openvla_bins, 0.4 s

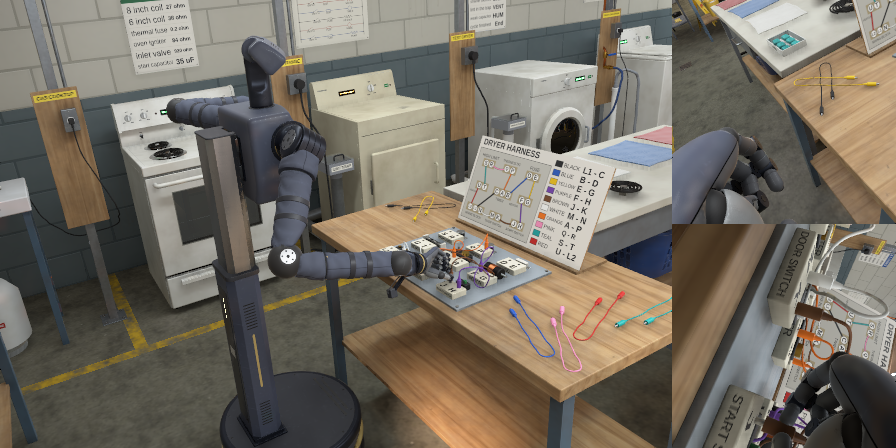R 349 150 1719, 93 36 12, 2 -38 93, 1, tips 18 35 106, 19 55 108, 7 45 62, -10 43 55, -22 42 50. L -179 -308 2349, 19 98 6, -94 20 -28, 13, tips 17 -27 106, 18 -67 108, 6 -44 74, -10 -40 66, -21 -39 60. Base. Camera 865, -8 -92 -38

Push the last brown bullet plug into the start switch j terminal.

127 130 128 128 128 128 0 129 132 125 129 125 124 128 128 128 128 128 129 128 128 128 128 128 128 128 128 128 36 128 128 128 128 128 128 128 128 128 128 128 128 128 128 128 128 128 128
